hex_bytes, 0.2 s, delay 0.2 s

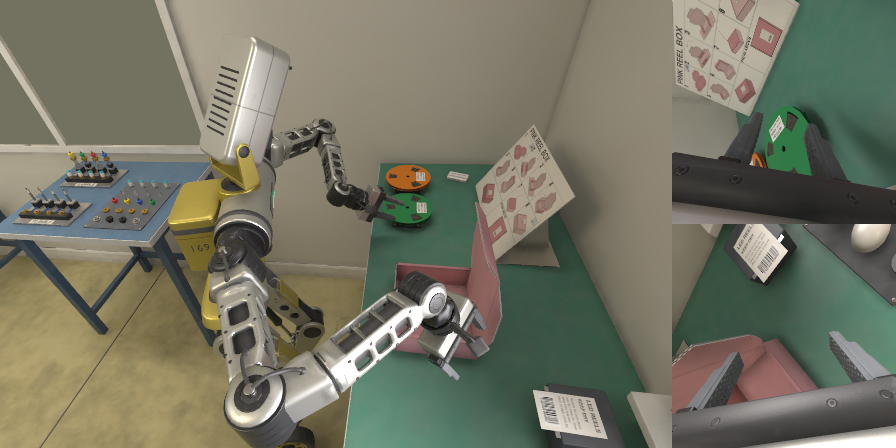R 200 653 375, 48 88 3, -61 36 -71, 100. L 136 735 920, 86 49 15, -46 87 -17, 49. Base. Camera 858, -5 64 76, 100 8 0

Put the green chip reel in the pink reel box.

8008008008008008001826A996881F8AA6F47DB9A5800800800
